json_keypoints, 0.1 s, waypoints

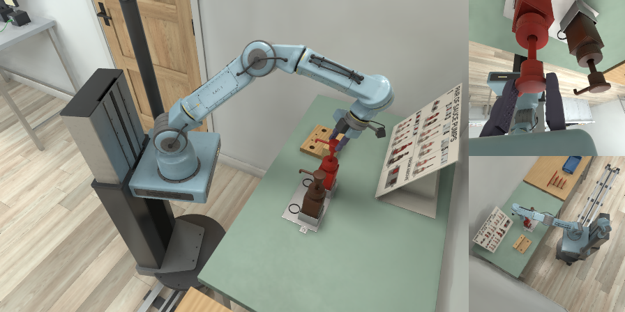R 615 -43 237, -33 -11 -94, 34 -94 -1, 36. Base. Camera 434 -776 925, -14 68 -72, 99 15 -4
{"arm": {"points": [654.3, -30.5, 349.8, 605.3, -17.3, 237.5, 624.1, -69.6, 236.9]}, "base": [0.0, 0.0, 0.000]}

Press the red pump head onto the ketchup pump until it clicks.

{"arm": {"points": [654.0, -30.8, 334.5, 606.7, -21.8, 222.2, 622.3, -65.3, 221.7]}, "base": [0.0, 0.3, 0.001]}
